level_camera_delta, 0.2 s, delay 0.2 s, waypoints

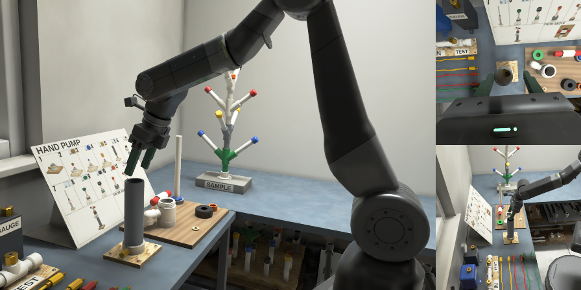R -192 239 845, -34 93 11, 32 1 95, 66. Base. Camera 476, 1 20 98, 100 -6 0

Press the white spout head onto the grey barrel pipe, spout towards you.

R541519573500474499513 B500500500
